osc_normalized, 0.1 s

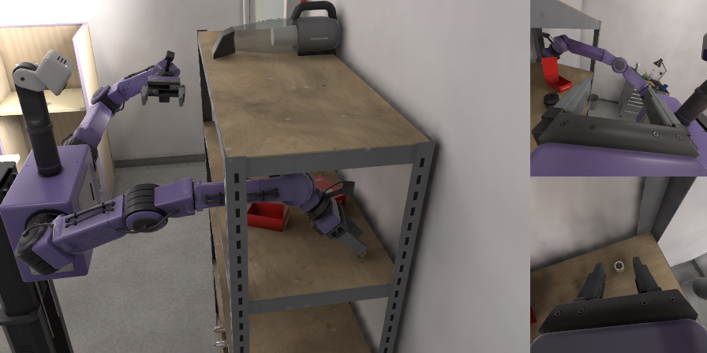R 804 -363 1195, 71 -16 -69, -19 -98 3, 50. L 363 116 1398, -5 -100 -7, -100 4 9, 94. Camera 429 -1204 1884, 15 85 -50, 98 -17 0

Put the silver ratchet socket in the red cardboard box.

[0.020, -0.004, -0.024, 0.005, -0.001, 0.000, -0.06, 0.000, 0.000, 0.000, 0.000, 0.000, 0.000, -1.00]
